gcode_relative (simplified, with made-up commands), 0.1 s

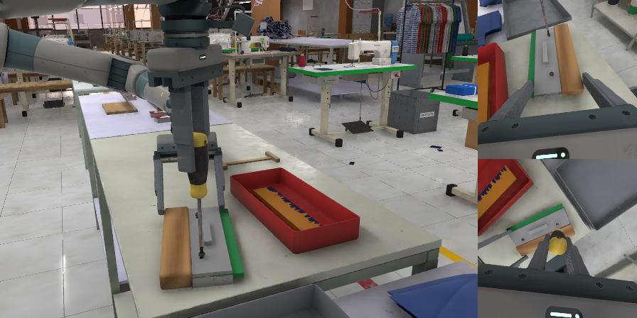R 515 -377 192, 0 0 -100, -69 -72 0, 31. L 544 -199 37, -15 -75 -64, -98 20 0, 111. Base. Camera 384 -969 389, 31 90 -31, 94 -33 -2

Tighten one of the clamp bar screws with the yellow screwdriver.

T1 G91 G1 X1.0 Y0.5 Z0.0 A0.1 B0.0 C-11.9 S0.0
T2 G91 G1 X0.0 Y0.0 Z0.0 A0.0 B0.0 C0.0 S106.8
